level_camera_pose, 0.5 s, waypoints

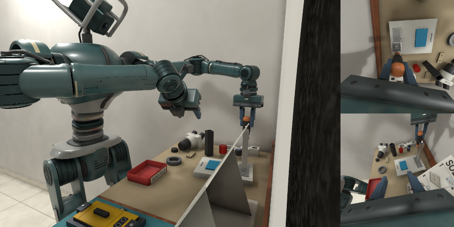R 58 124 650, 33 59 74, 91 -1 -41, 54. L 320 205 839, 0 100 0, -79 0 62, 29. Base. Camera 418, 0 18 98, 100 2 0
R514531412533559574591499459054 L580551460500600500421500562029 B500500500

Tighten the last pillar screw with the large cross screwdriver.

R515531413534558574591499460054 L580551460500600500408500462001 B500501500
